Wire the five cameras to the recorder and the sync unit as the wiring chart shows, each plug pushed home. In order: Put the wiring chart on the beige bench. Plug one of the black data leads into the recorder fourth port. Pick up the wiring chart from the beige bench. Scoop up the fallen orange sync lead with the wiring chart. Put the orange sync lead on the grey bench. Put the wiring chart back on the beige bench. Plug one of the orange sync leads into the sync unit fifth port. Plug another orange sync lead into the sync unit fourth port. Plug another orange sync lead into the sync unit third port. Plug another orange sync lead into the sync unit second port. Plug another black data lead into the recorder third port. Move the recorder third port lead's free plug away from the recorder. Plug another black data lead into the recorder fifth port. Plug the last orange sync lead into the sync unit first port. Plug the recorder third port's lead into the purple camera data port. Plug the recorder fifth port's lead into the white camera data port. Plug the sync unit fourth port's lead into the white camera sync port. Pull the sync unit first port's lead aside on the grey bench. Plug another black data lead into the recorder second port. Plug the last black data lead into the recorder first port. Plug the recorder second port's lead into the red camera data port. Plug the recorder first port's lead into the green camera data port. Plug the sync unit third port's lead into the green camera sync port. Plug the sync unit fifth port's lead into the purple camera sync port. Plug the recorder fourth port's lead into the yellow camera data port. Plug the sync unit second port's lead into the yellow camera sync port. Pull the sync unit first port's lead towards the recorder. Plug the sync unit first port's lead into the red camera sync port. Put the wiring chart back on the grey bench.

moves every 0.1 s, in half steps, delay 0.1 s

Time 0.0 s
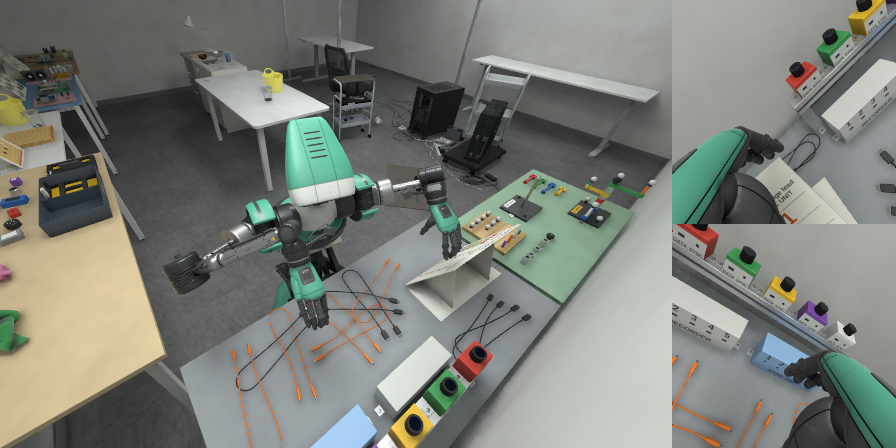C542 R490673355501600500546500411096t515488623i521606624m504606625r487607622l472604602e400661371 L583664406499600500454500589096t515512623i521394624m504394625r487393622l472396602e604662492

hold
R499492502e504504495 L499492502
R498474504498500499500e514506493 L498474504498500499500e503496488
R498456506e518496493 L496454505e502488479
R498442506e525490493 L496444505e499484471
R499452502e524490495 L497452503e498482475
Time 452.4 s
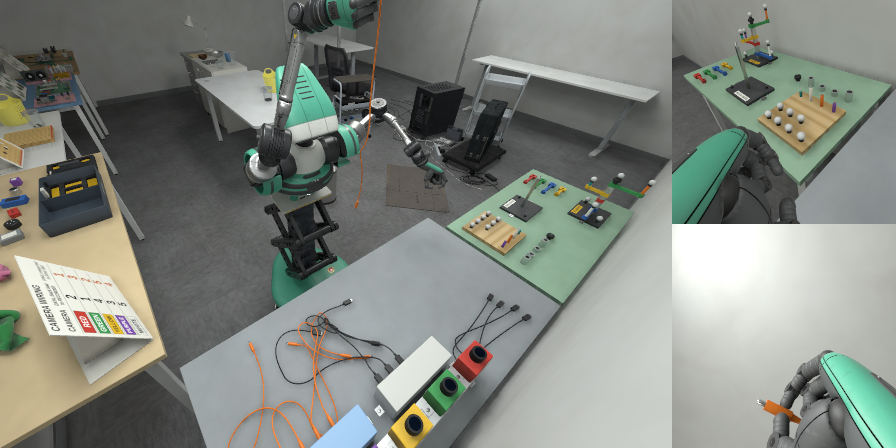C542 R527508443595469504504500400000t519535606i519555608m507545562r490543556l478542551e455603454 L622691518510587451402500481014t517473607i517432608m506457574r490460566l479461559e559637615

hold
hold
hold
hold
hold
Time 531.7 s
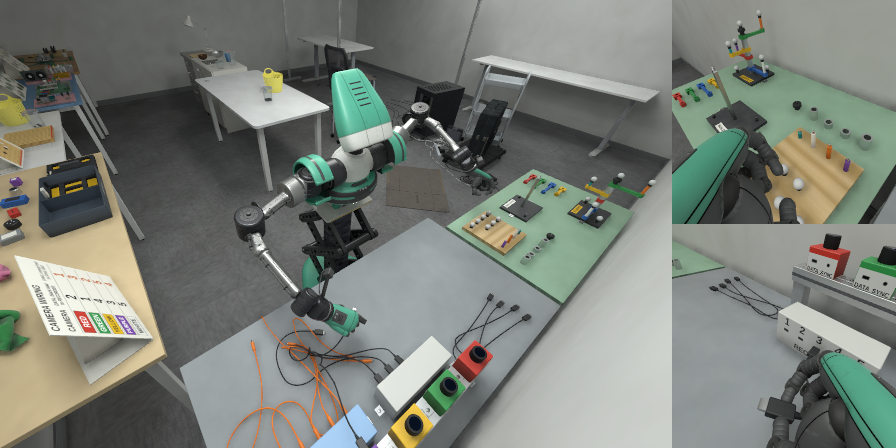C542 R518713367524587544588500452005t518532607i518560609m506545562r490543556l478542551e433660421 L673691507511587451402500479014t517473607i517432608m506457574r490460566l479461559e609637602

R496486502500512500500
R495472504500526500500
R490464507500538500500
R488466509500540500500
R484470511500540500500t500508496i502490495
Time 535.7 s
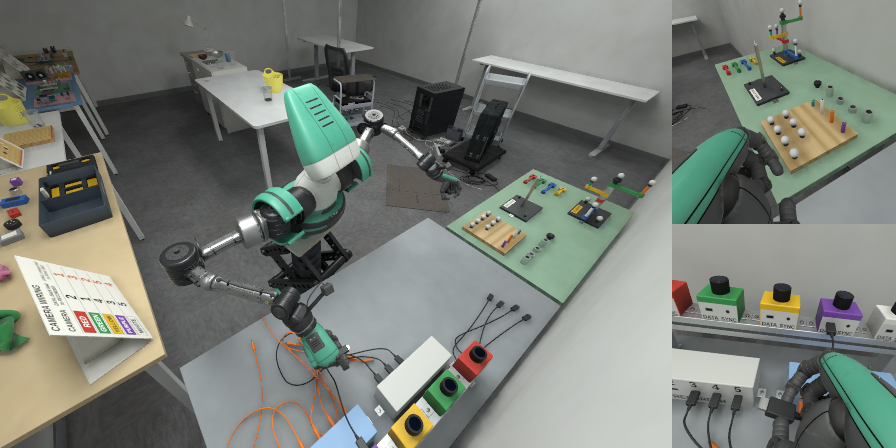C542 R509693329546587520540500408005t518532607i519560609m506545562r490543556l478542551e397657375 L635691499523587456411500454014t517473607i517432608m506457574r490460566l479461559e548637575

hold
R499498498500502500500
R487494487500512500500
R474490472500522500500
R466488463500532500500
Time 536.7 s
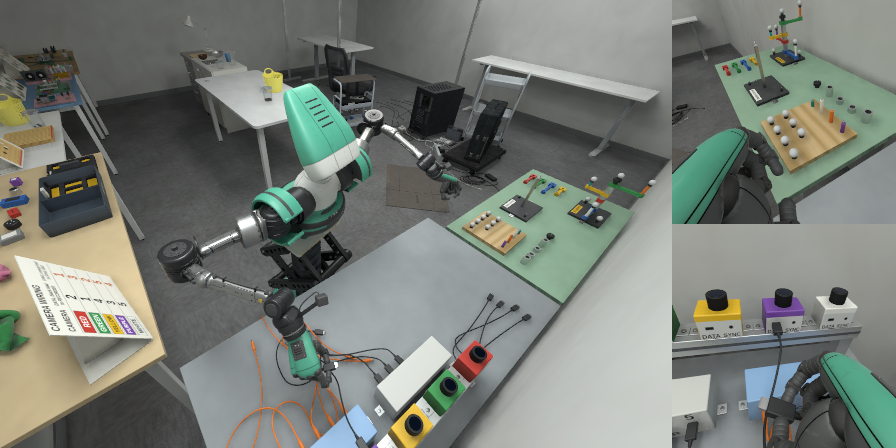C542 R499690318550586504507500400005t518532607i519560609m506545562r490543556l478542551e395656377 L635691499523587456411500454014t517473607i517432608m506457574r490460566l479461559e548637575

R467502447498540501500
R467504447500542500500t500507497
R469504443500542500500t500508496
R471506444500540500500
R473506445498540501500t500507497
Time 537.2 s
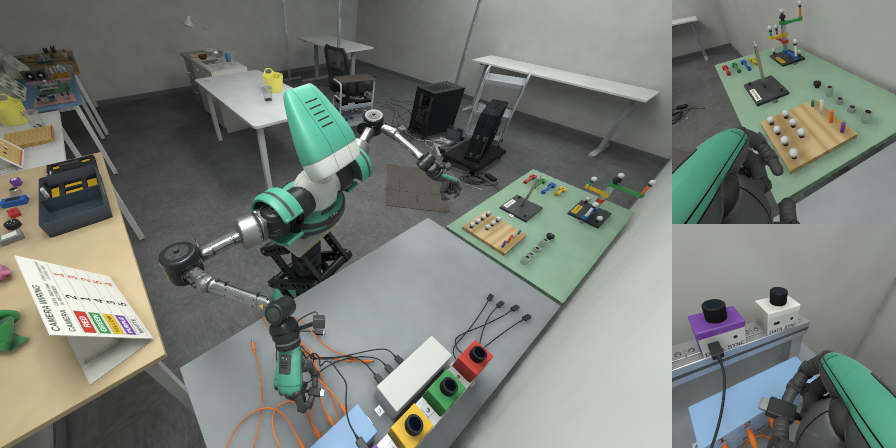C542 R490691303548586486471500404005t518532607i518560609m506545562r490543556l478542551e398655374 L635691499523587456411500454014t517473607i517432608m506457574r490460566l479461559e548637575

R475506446498542501500t501508496i502490495
R479508448498542501500t500507497i501491496
R485510451500538500500
R491506469500524500500
R496502485
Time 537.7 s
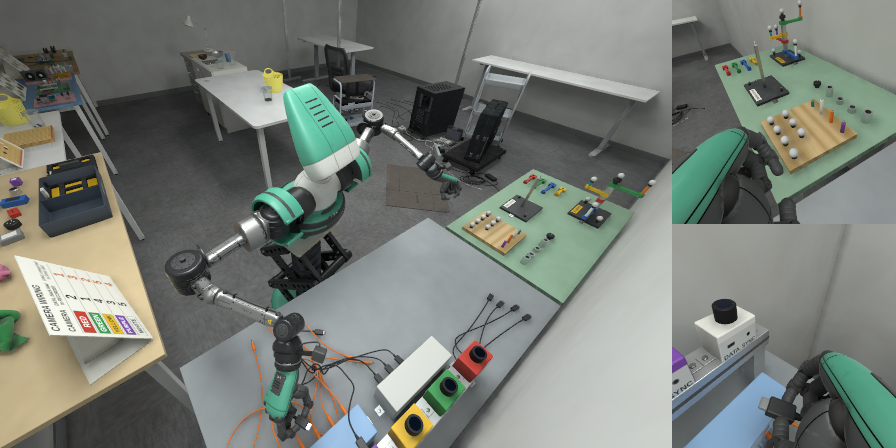C542 R484693289541586470440500420005t518532607i518560609m506545562r490543556l478542551e406656367 L635691499523587456411500454014t517473607i517432608m506457574r490460566l479461559e548637575

R499498498498502501500
hold
hold
R498506481500516500500
R495510461500532500500
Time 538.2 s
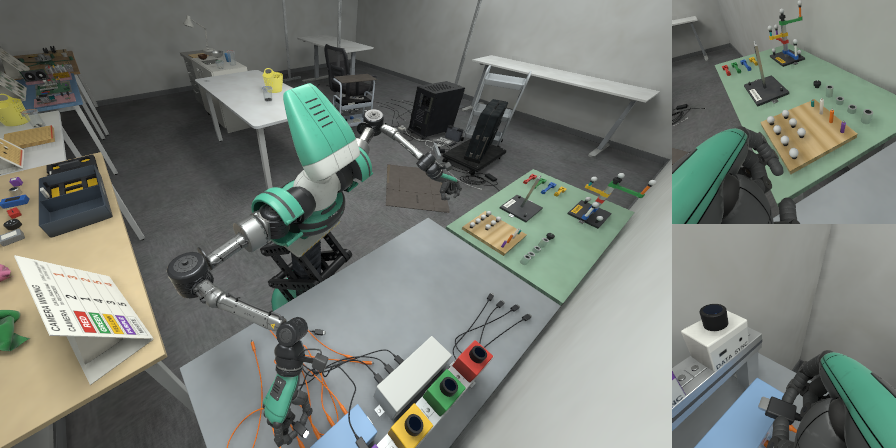C542 R484693288539586468437500423005t518532607i518560609m506545562r490543556l478542551e407656365 L635691499523587456411500454014t517473607i517432608m506457574r490460566l479461559e548637575

R496514452500540500500
R501514456500540500500
R508514458498530501500
R513512462498520501500t500508496i502491495
R509508475
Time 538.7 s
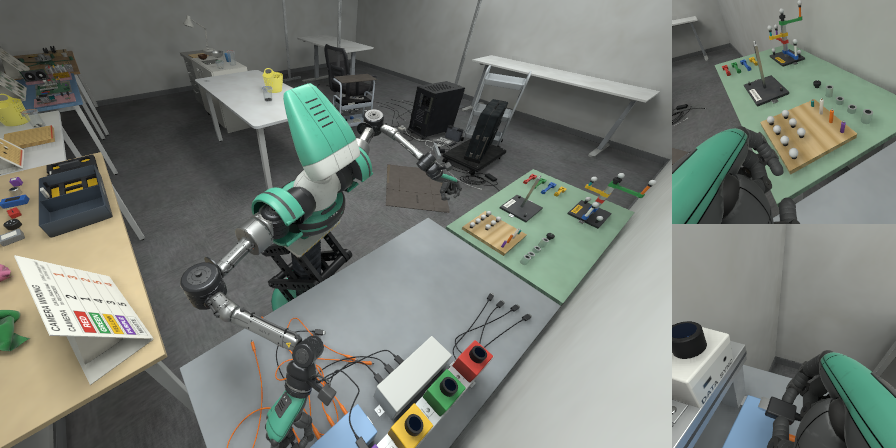C542 R484697277529586458417500444005t518532607i518560609m506545562r490543556l478542551e419658358 L635691499523587456411500454014t517473607i517432608m506457574r490460566l479461559e548637575

R504502489499504498500t501507496
Rt500507496
hold
hold
hold
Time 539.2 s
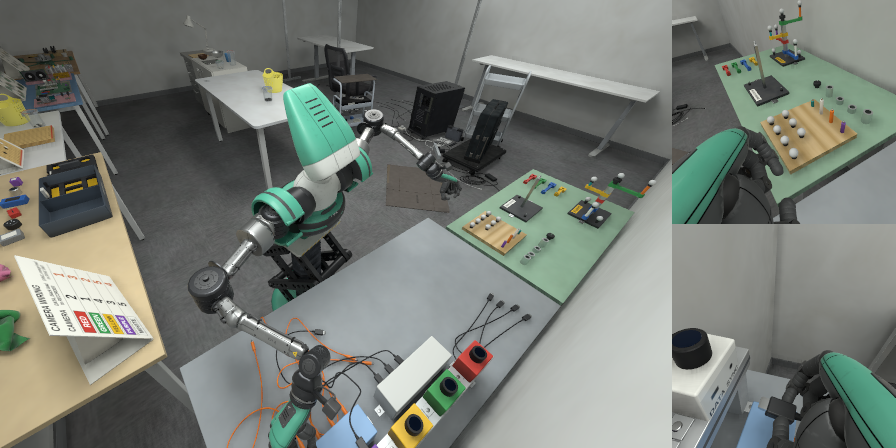C542 R485698274527586457415500448005t518532607i518560609m506545562r490543556l478542551e423659356 L635691499523587456411500454014t517473607i517432608m506457574r490460566l479461559e548637575

R500500500
hold
R505498491505500504500
R519496475515500509500e548494480
R530494464520502512500t500508496e573492474
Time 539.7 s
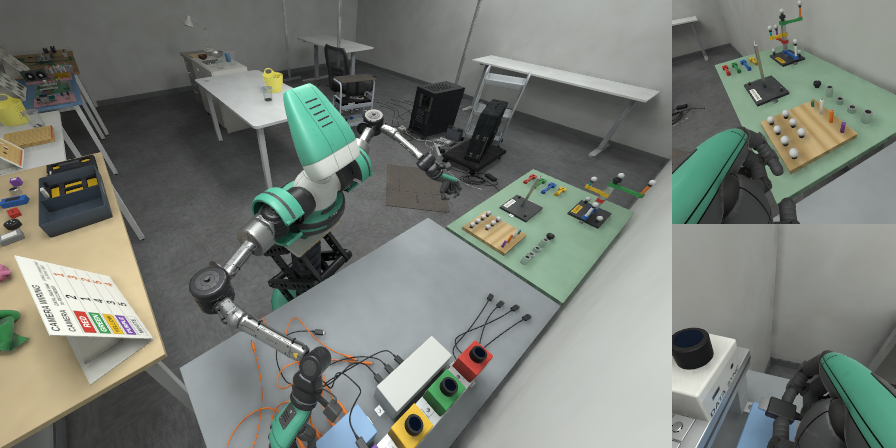C542 R485698272526587458415500448005t518532607i518560609m506545562r490543556l478542551e424659355 L635690499523587456411500454014t517473607i517432608m506457574r490460566l479461559e548637575

R532494460520502512500i502490495
R525498468516500511500
R518496478
R509496488501500502500t500510495i501488494
R504498495t501508496i501491495
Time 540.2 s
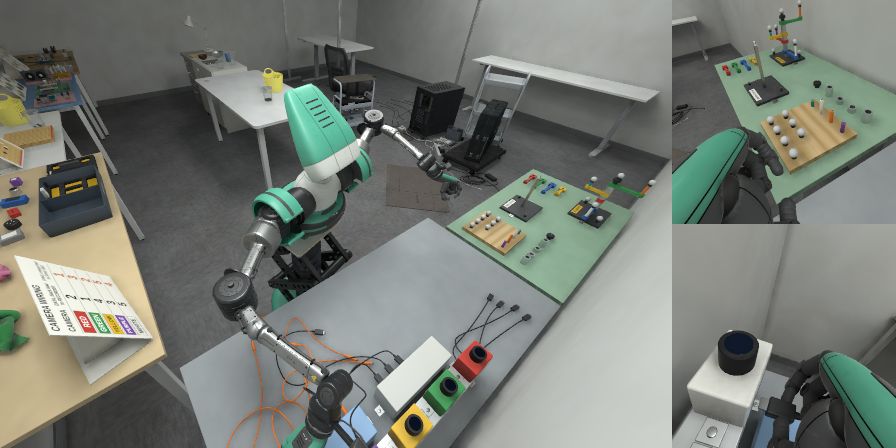C542 R491697265518594470415500448005t518532607i519560609m506545562r490543556l478542551e440657350 L635691499523587456411500454014t517473607i517432608m506457574r490460566l479461559e548637575

hold
hold
hold
hold
R499498498
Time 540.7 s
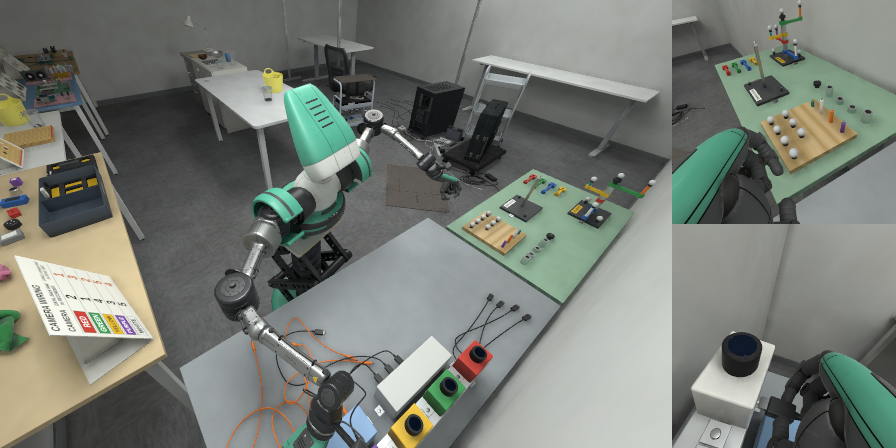C542 R492697265518594470415500448005t518532607i519560609m506545562r490543556l478542551e441658350 L635691499523587456411500454014t517473607i517432608m506457574r490460566l479461559e548637575

hold
R502500496
R502500496
R504500495
hold
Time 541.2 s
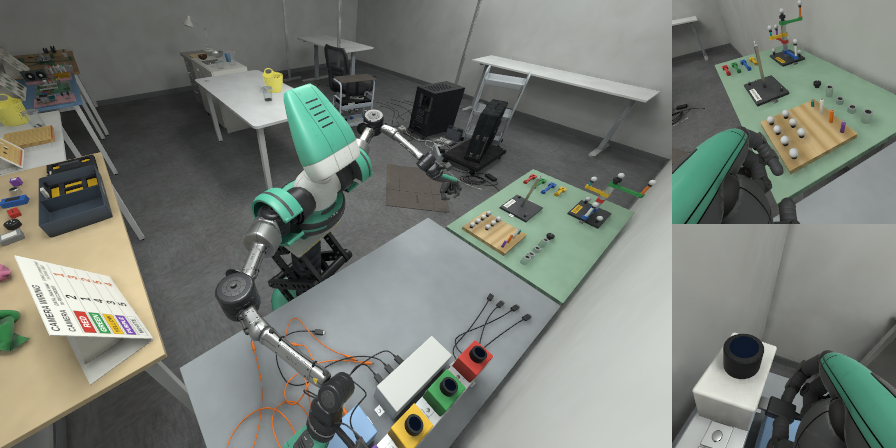C542 R492697264518594470415500448005t518532607i519560609m506545562r490543556l478542551e442658350 L635691499523587456411500454014t517473607i517432608m506457574r490460566l479461559e548637575

R505498496
R504498495i501490495
Rt500510495i501488493
Rt501512494i502487492
Rt502513493i503485491
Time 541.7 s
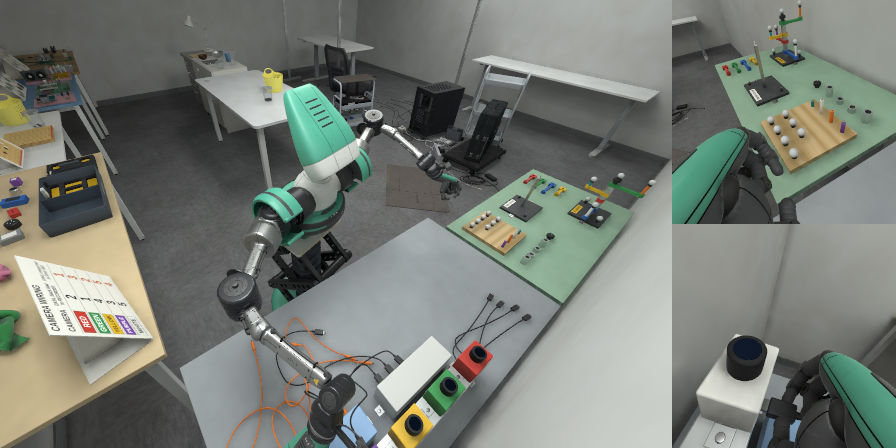C542 R492697263518594470414500448005t517532607i518560609m506545562r490543556l478542551e443658350 L635691499523587456411500454014t517473607i517432608m506457574r490460566l479461559e548637575

R502500499t502515492i503484490
Rt503516491i503483489
Rt503521488i505479486
R503498498t503522487i504478484
R505498496
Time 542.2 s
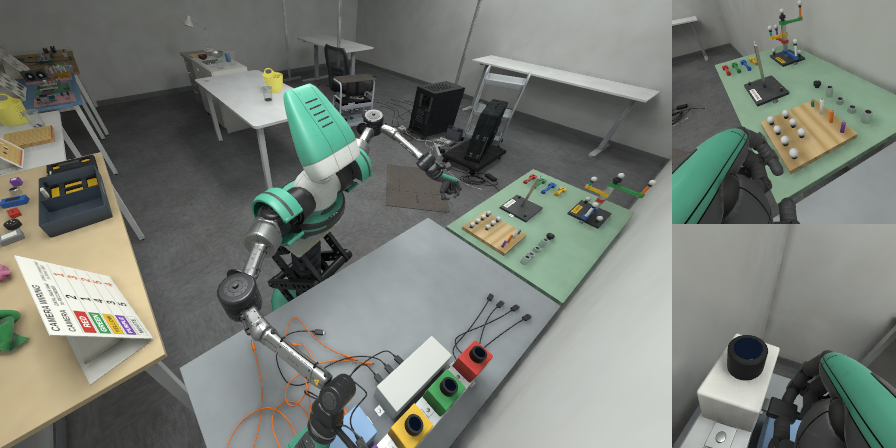C542 R492697263518594470414500448005t517532606i518560609m506545562r490543556l478542551e443658350 L635691499523587456411500454014t517473607i517432608m506457574r490460566l479461559e548637575

R506498495
R507498492
R510498490
R511498489
R513500487
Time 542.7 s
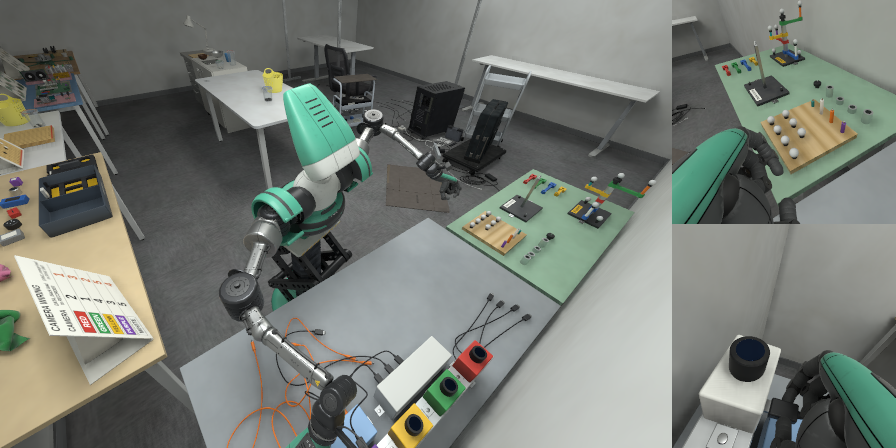C542 R493697263518594470414500448004t515533606i518560609m506545562r490543556l478542551e445658350 L635690499523587456411500455014t517473607i517432608m506457574r490460566l479461559e548637575

R515500486
R516500485
R516498485
hold
R515498486
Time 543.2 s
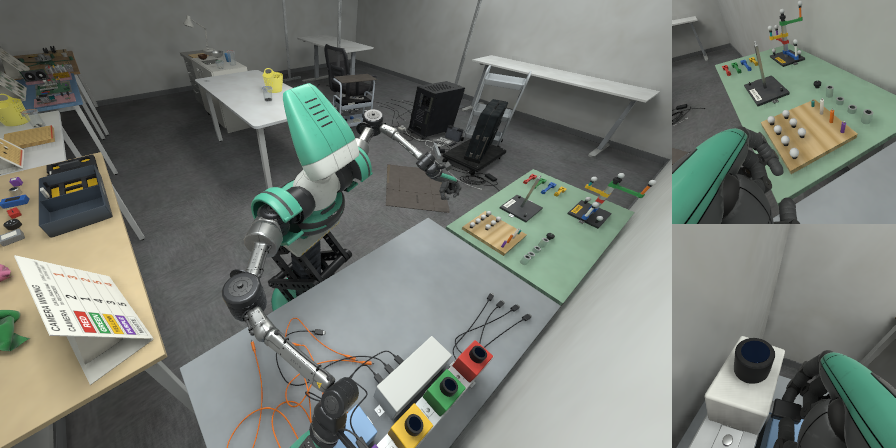C542 R493697262518594470414500449004t512534606i518560609m506545562r490543556l478542551e447658349 L635690500523587455411500455014t517473607i517432608m506457574r490460566l479461559e548637575

hold
hold
hold
R513498490
R512496493
R511494494
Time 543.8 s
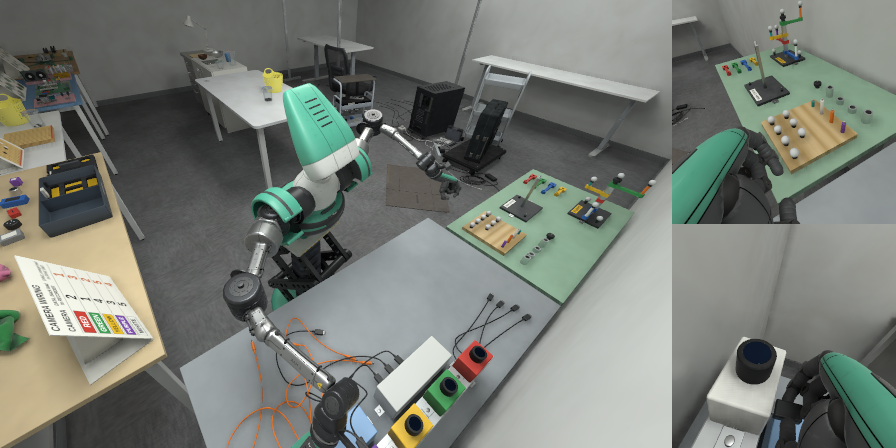C542 R494697261518594470414500449004t512534606i518560609m506545562r490543556l478542551e447658349 L635690500523587455411500454014t517473607i517432608m506457574r490460566l479461559e548637575

R511492494
R512492493
R515492491
R517494486
R519494485
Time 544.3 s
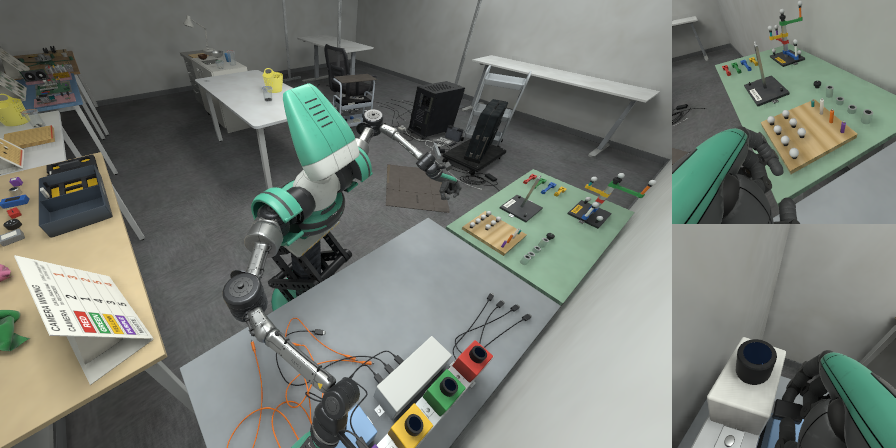C542 R494697261518594470414500449004t512534606i518560610m506545562r490543556l478542551e447658349 L635690499523587456411500454014t517473607i517432608m506457574r490460566l479461559e548637575

R519494482
R519496482
hold
hold
R514494489
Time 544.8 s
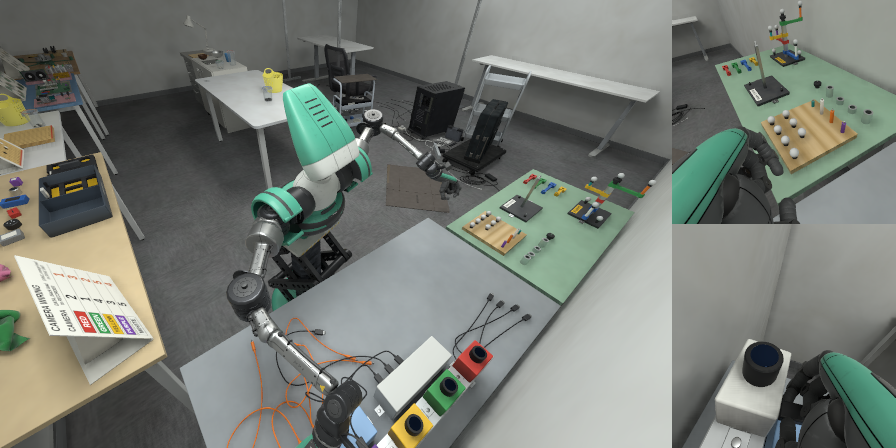C542 R495697260518594470414500449004t512534606i518560610m506545562r490543556l478542551e449658349 L635690500523587456411500454014t517473607i517432608m506457574r490460566l479461559e548637575

hold
hold
R509494495t505512494i503486492
R508494497t500501499i500498499
R507494499t500499500i500501500
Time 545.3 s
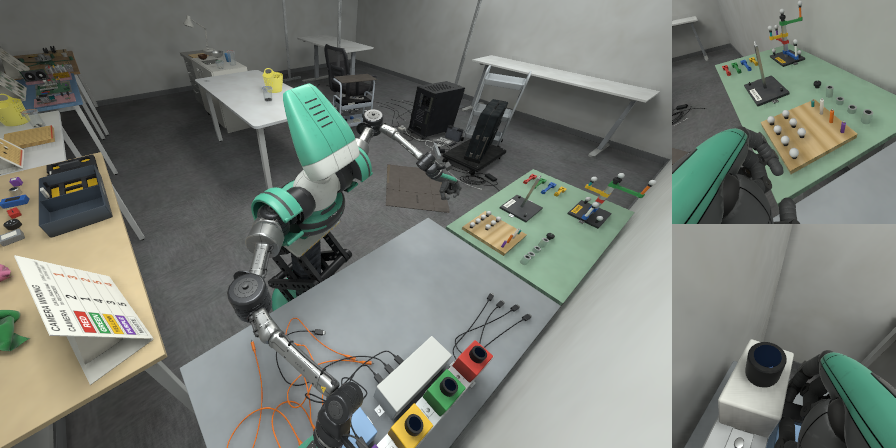C542 R495697260518594470414500449004t512534606i519560610m506545562r490543556l478542551e450658349 L635690499523587456411500454014t517473607i517432608m506457574r490460566l479461559e548637575

R504494502t500498500i499501500
R499494506t500497501i500501499
R496490508t500496501i500501499
R489482516t502495501i500505498m500499504r500499502l500499501
R481474525t504497499i500504497m500498507r500498506l501498505
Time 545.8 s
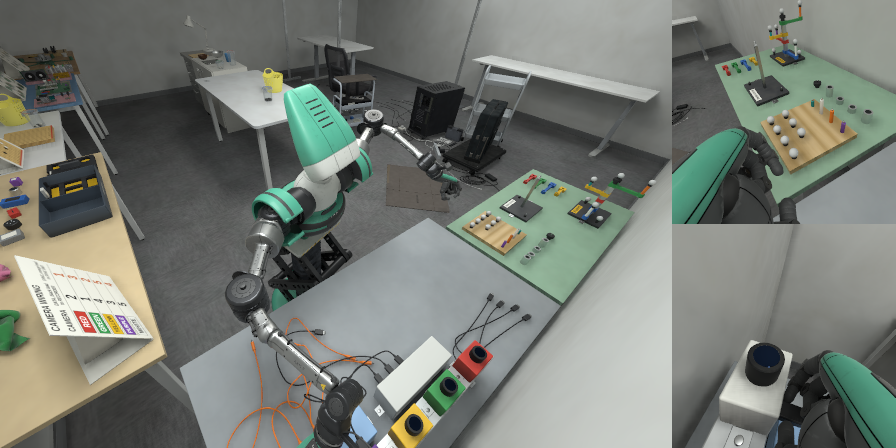C542 R496695261518594470415500448010t511530607i517565610m506545562r490543556l478542551e448657349 L635691499523587456411500454014t517473607i517432608m506457574r490460566l479461559e548637575

R468472540t505499500i500502498m500499509r500498504l500499504
R456476554i500499499r500497504l500499503
R444480571t502500500m500501505r500498504l501498503
R435484583l501498503
R430488590m500500502
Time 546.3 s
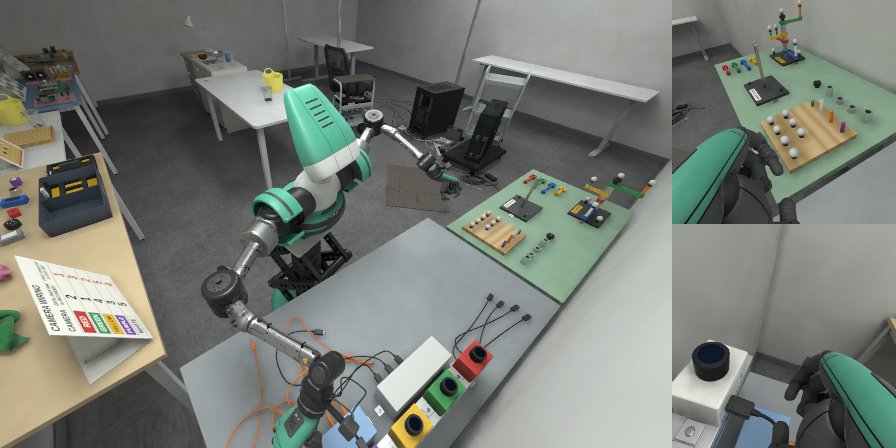C542 R486689273518593469415500448012t517528607i517566608m506544573r490539563l478539556e433657352 L635691499523587456411500455014t517473607i517432608m506457574r490460566l479461559e548637575

R429492591r500500502l500500502
R429496591
R429498591r500501501
R435500583r500501501l500501501
R447500569e441504548
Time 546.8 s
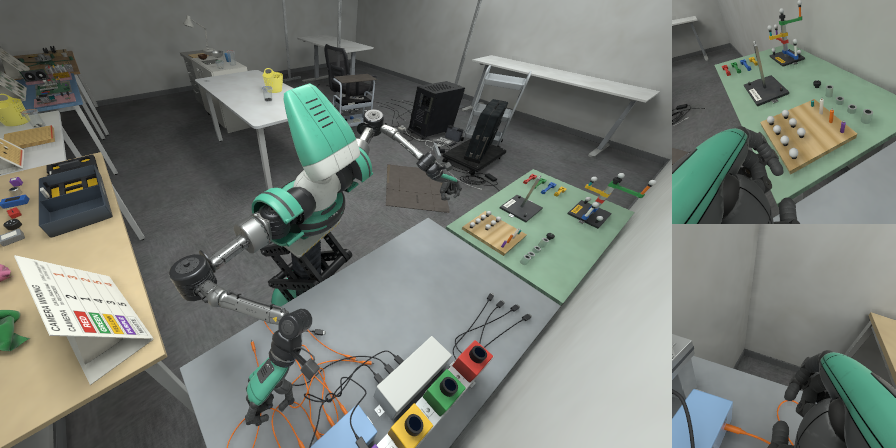C542 R468688296518593469415499448012t517528606i517566608m506543574r490540565l478538559e409656364 L635691499523587456411500455014t517473607i517432608m506457574r490460566l479461559e548637575

R469500542e469506529
Re490504510
Rl501500500
hold
R500500500
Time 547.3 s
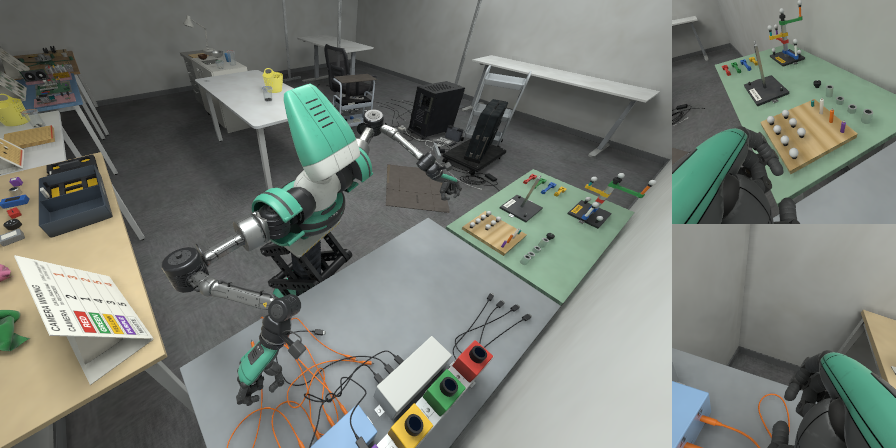C542 R463688303518593469415500448012t517528606i517566608m506543574r490540566l479539560e402657370 L635691499523587456411500454014t517473607i517432608m506457574r490460566l479461559e548637575

B496498500
B487494500
B473488500
B463483500
B458480500
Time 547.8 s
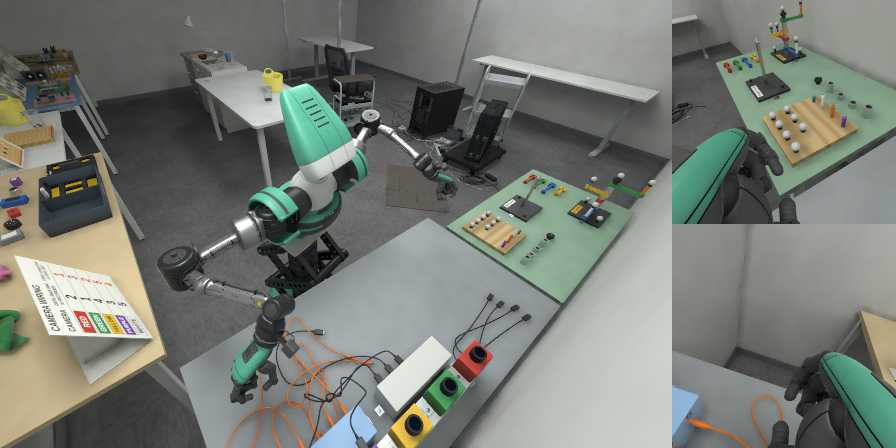C542 R457688304517594470415499448012t517528606i517566608m506543574r490540566l479539560e396657372 L629692501522587456411500455014t517473607i517432608m506457574r490460566l479461559e543637576

B461482500
B470486500
B484493500
hold
hold
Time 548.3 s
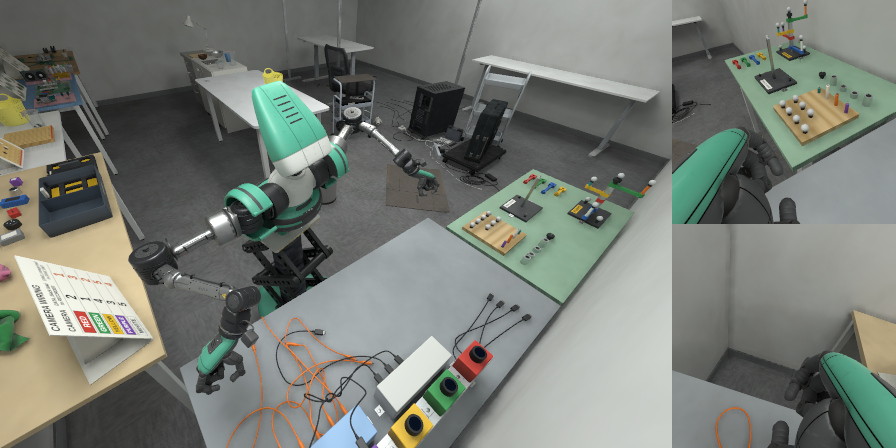C542 R439688308519593470415500448012t517528606i517566608m506543574r490540566l479539560e379657376 L611690505523586456411501454014t517473607i517432608m506457574r490460566l479461559e525637580

hold
hold
hold
hold
hold
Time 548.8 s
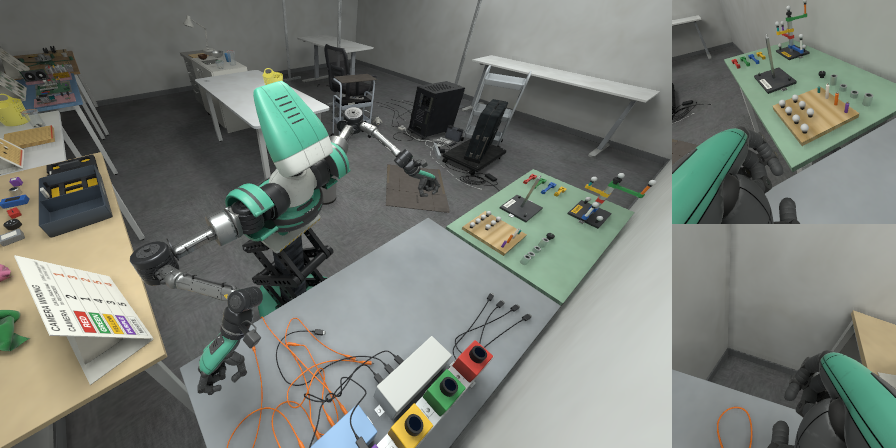C542 R440688308518593470415500448012t517528606i517566608m506543574r490540566l479539560e379657376 L612690505523587456411500454014t517473607i517432608m506457574r490460566l479461559e525637580

R500502513500480500500
R495504526499460498500
R490508533498448497500
R493510531498444497500
R495514526498442497500
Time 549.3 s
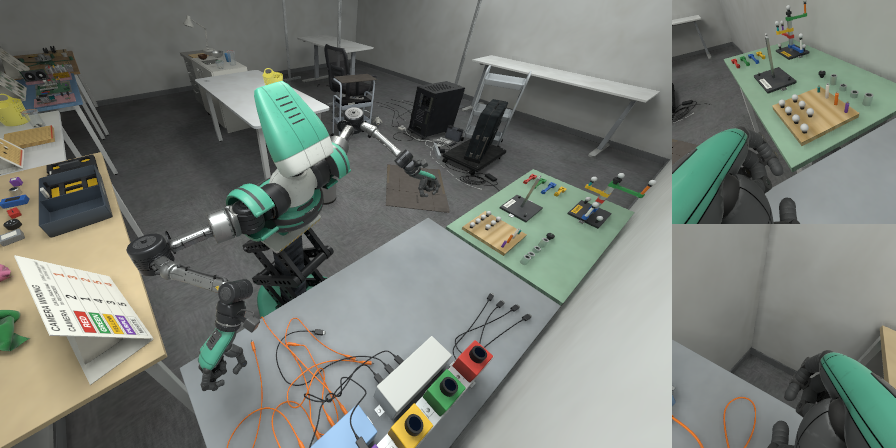C542 R439689313526593474431500428012t517528606i517566608m506543574r490540566l479539560e372657384 L612690505523587456411500455014t517473607i517432608m506457574r490460566l479461559e525637580

R497516525499440496500e456514580
R495518526499440496500e465518575
R494520528500440497500e471518571
R495522529500440497500
R496526528501442494500
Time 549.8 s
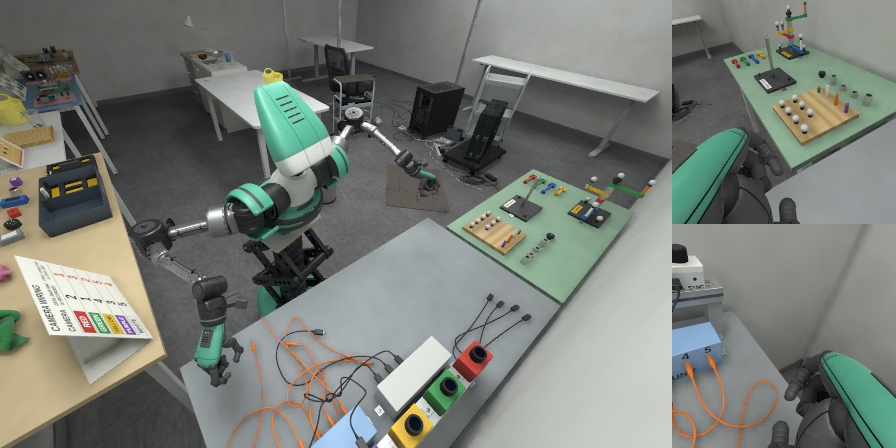C542 R439693320537592490475500403012t517528606i517566608m506543574r490540566l479539560e362659402 L612691505523587456411500454014t517473607i517432608m506457574r490460566l479461559e525637580

R498526527501442494500
R495528526501442494500e493516533
R495530526502440496500e494520522
R498530527501440494500e499528511
R498532527502440496500e503528498
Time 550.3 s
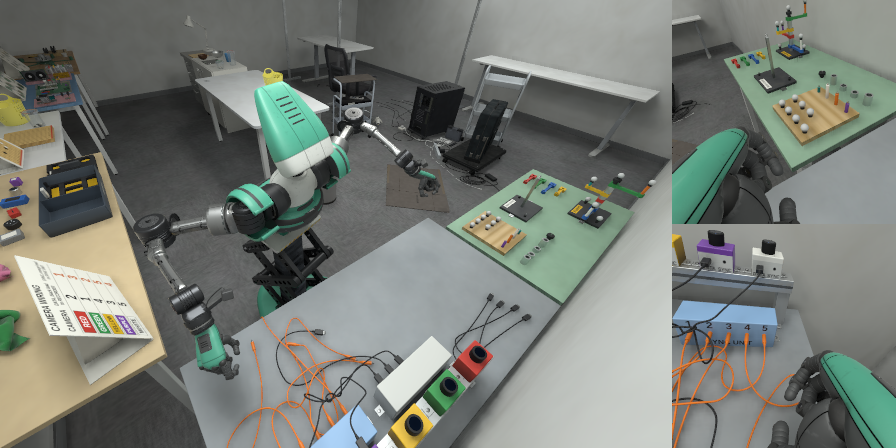C542 R438700328540591511526500403012t517528606i517566608m506543574r490540566l479539560e359663412 L612690505523587456411500455014t517473607i517432608m506457574r490460566l479461559e525637580

R498534527500442497500e507534489
R499536528500442497500
R499536528502440496500
R498538527503440498500
R500536526503440498500
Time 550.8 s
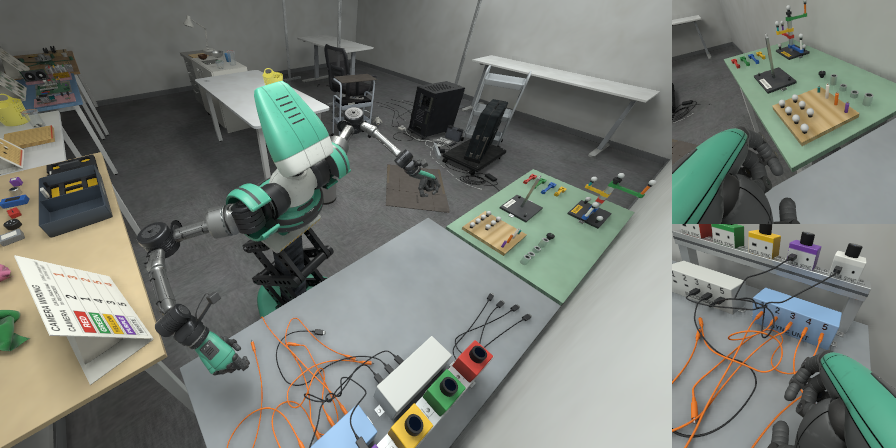C542 R438709336532590531569500428012t517528606i517566608m506543574r490540566l479539560e360670410 L612691505523587456411500455014t517473607i517432608m506457574r490460566l479461559e525637580

R500538526502442499500
R502538526502442499500
R501538524503442500500e522506450
R501538524504440499500
R501538524504442499500
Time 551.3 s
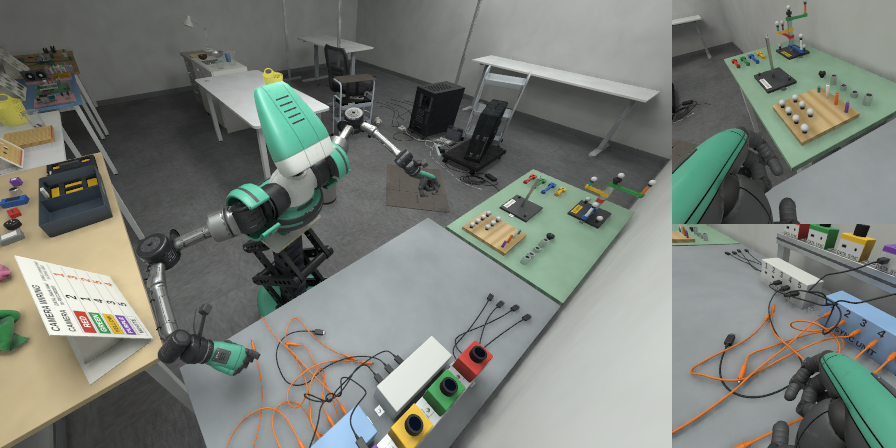C542 R437719343514589544596500470012t517528606i517566608m506543574r490540566l479539560e365672399 L612691505523587456411500454014t517473607i517432608m506457574r490460566l479461559e525637580

R501538524503442500500
R503538523503442500500
R502538522503442500500
R503538520504442502500
R502538522504444502500
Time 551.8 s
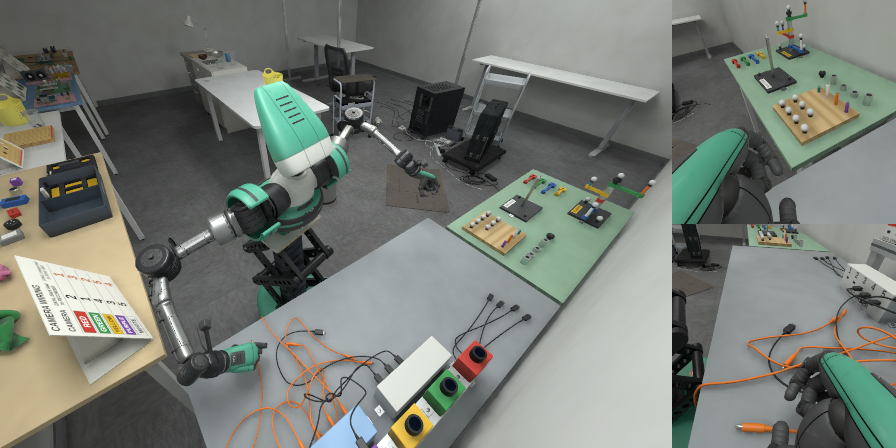C542 R437729349490587548598500521012t517528606i517566608m506543574r490540566l479539560e372669385 L612691505523587456411500454014t517473607i517432608m506457574r490460566l479461559e525637580

R502540522503460500500
R499540521500478500500e517486479
R498528514e509486488
Re504492495
hold
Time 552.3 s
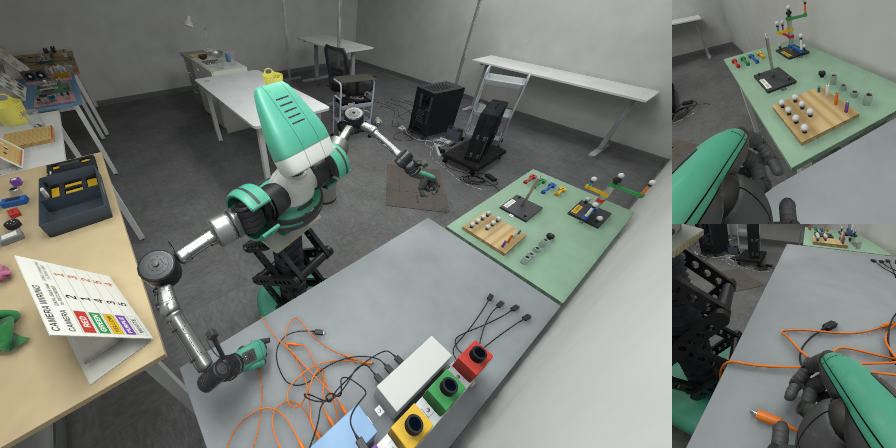C542 R437737353477586545590500544012t517528606i517566608m506543574r490540566l479539560e379664376 L612691504523587456411500454014t517473607i517432608m506457574r490460566l479461559e525637580

hold
hold
R498502501
R497506502
R496510505
R496510505
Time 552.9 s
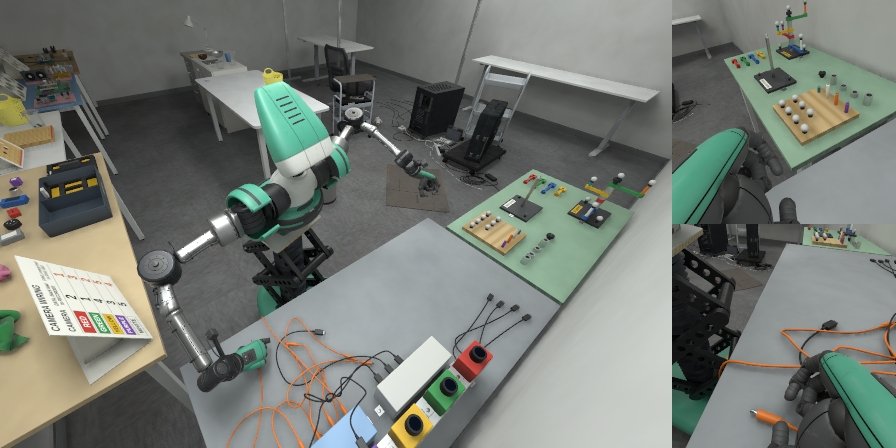C542 R437738353478587545590500544012t517528606i517566608m506543574r490540566l479539560e379664376 L612691505523587456411500454014t517473607i517432608m506457574r490460566l479461559e525637580

R495510506
R494508505
R495510506502500499500e502492496
R498510504
R497512502
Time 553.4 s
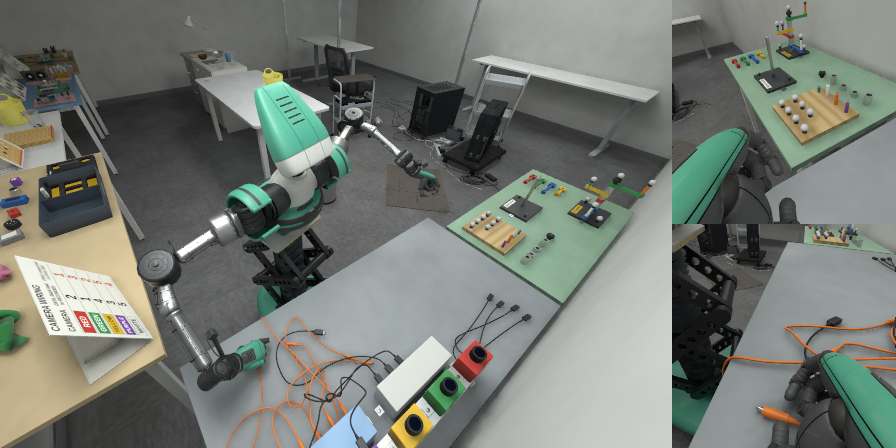C542 R436740355478587545590500544012t517528606i517566608m506543574r490540566l479539560e379664376 L612691505523587456411500455014t517473607i517432608m506457574r490460566l479461559e525637580

R498512501
R498512501
R498510501
R498510501
R500512500
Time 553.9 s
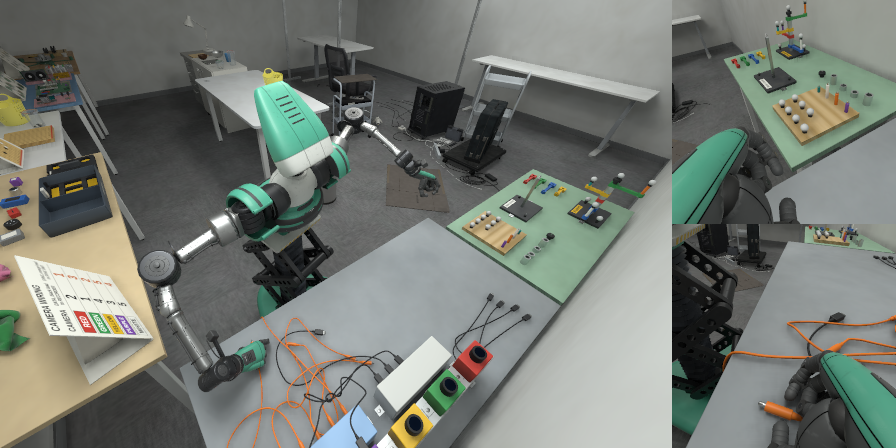C542 R435744355478586545590500544012t517528606i517566608m506543574r490540566l479539560e380663375 L612691504523587456411500454014t517473607i517432608m506457574r490460566l479461559e525637580

R500512500
R500512500
R498498501
R498498501
hold
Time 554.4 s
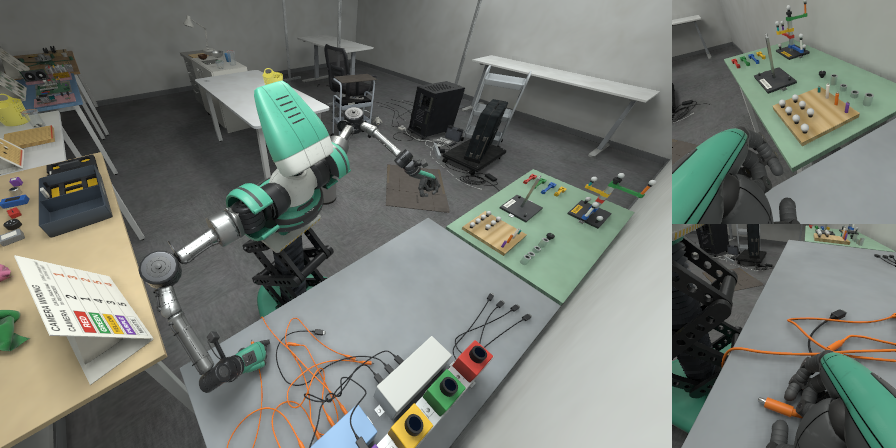C542 R435745355478587545590500544012t518528606i518566607m506543574r490540566l479539560e381663374 L612691505523587456411500454014t517473607i517432608m506457574r490460566l479461559e525637580

hold
hold
hold
Rt500504500i500496500
Rt500505500i500495500
hold
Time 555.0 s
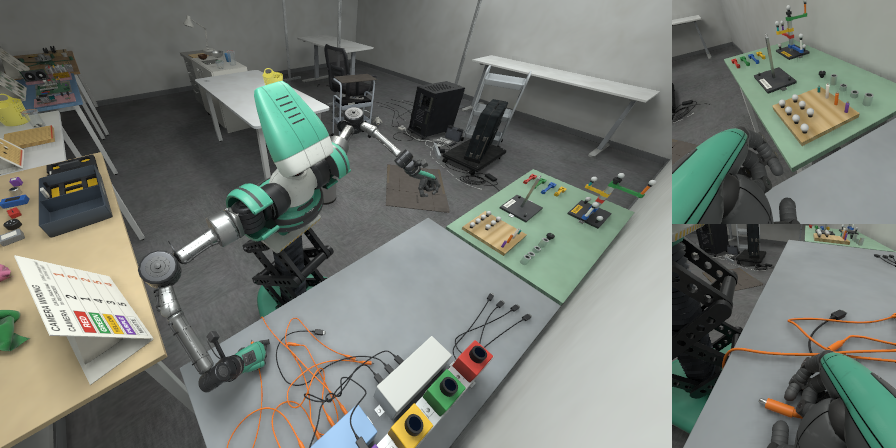C542 R435745355478586545590500544011t517528606i517566608m506543574r490540566l479539560e380663375 L612691505523587456411500454014t517473607i517432608m506457574r490460566l479461559e525637580

Ri501495500
Ri501495500
Rt500501500i501495500
Rt500502500i500495500
Rt500503500i500495500
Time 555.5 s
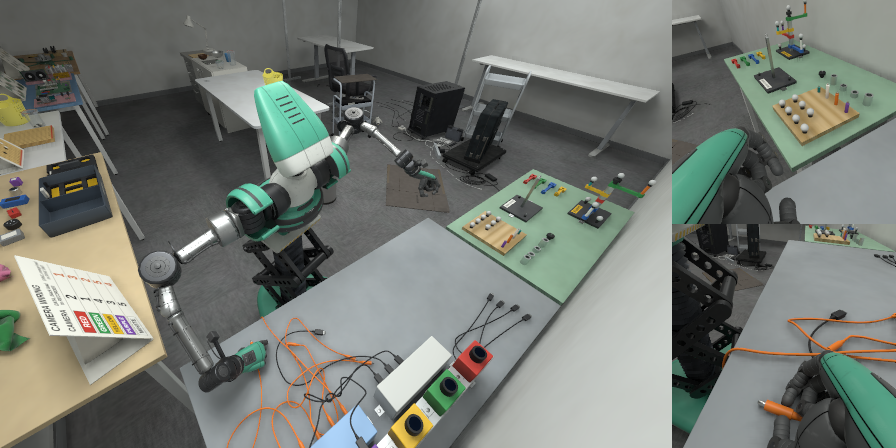C542 R435745355478586545590500544002t517533606i519558608m506543574r490540566l479539560e380663375 L612691505523587456411500454014t517473607i517432608m506457574r490460566l479461559e525637580

Rt500499500i500499500
R500502500t500501499i500498498r500500499l500500499
Rt501504498i501496497m500500497r500500497l500500497
Rt501506497i501495497
Rm500500497r500500497
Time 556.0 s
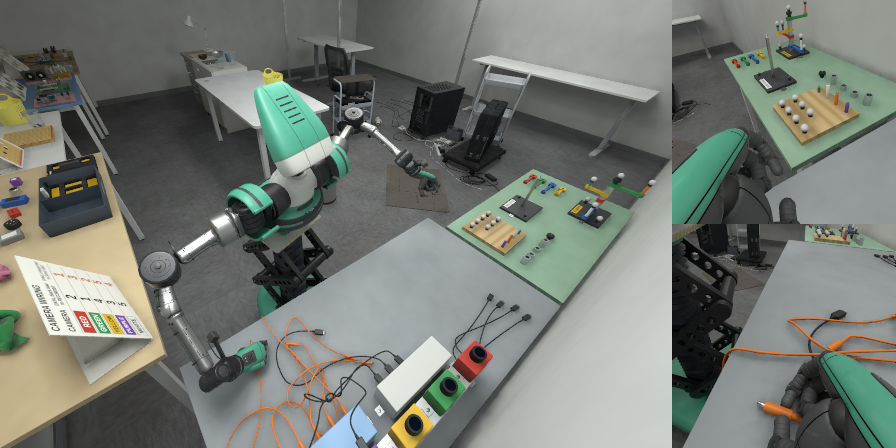C542 R435745355478586545590500544001t518534606i519556607m506543573r490540565l479539559e380663374 L612691505523587456411500454014t517473607i517432608m506457574r490460566l479461559e525637580

Rt500507497i501494497m500500497r500500497l501501497
R498502501m500500497
Ri501493497m500500497r500500497
Rm500500497r500501497l500500498
Rm500500497l500500498
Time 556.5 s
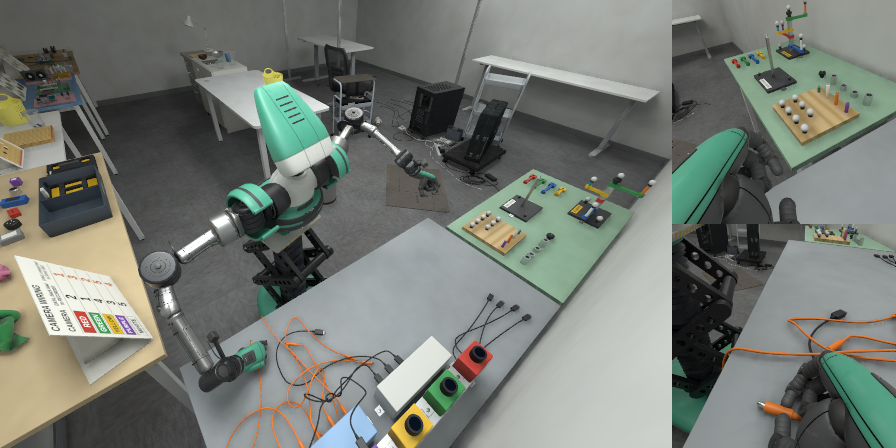C542 R435745355478587545590499544000t518535606i519555607m507544568r490540560l479540554e380663375 L612691505523587456411500454014t517473607i517432608m506457574r490460566l479461559e525637580

Rm500500497r500501497l500500498
Rm500500497l500501498
Rm500501498r500501498
hold
hold
Rm500501499r499502499l500501500
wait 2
R500494500t501508497i502492496
